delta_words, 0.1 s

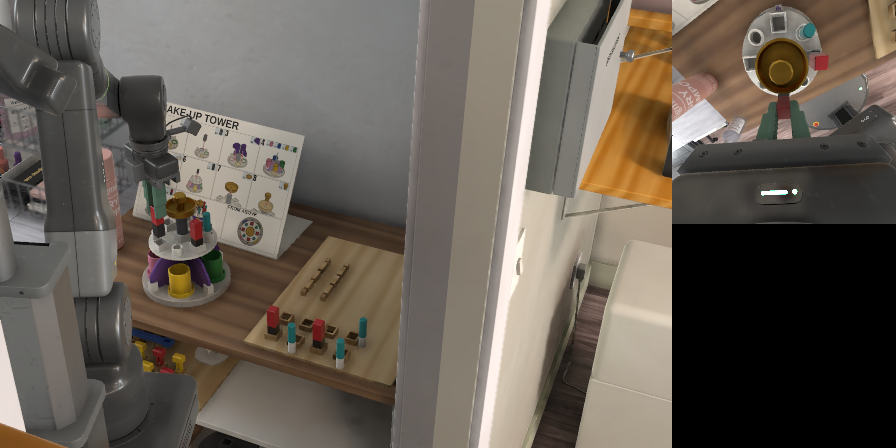R -317 938 1486, 0 100 0, 67 0 -75, 15. Base. Camera 1126, 1 55 84, 100 -1 0

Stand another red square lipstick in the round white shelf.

R down 2 tipaway 0 close 4
